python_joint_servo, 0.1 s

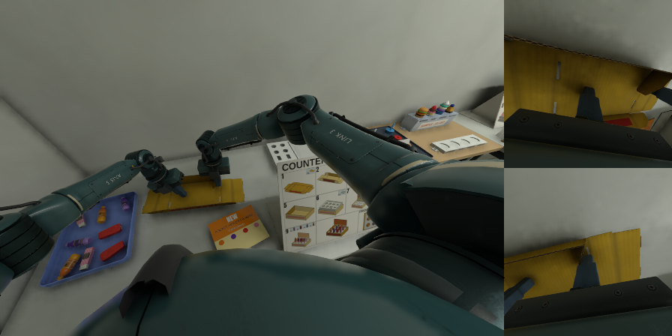R joints 83 9 -119 58 -79 62 -115, 545 -80 26, -1 0 -100, -29 -96 1, 0. L joints 67 13 -88 47 -84 67 12, 559 63 15, -8 -33 -94, -27 -90 33, 0. Torso joints 445. Base. Head -24 47. Camera 99 -33 572, 62 -28 -73, -41 -91 0
right.servo_j([1.452, 0.164, -2.069, 1.017, -1.382, 1.080, -2.013])
right.gripper.move(0.000)
left.servo_j([1.178, 0.229, -1.538, 0.816, -1.470, 1.162, 0.213])
left.gripper.move(0.000)
torso.move(0.445)
base.move(0.000, 0.000, 0.000)
head.move(-0.420, 0.822)

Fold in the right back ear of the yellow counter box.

right.servo_j([1.422, 0.046, -2.029, 0.819, -1.344, 1.142, -2.092])
left.servo_j([1.164, 0.214, -1.540, 0.786, -1.472, 1.150, 0.197])
head.move(-0.418, 0.821)
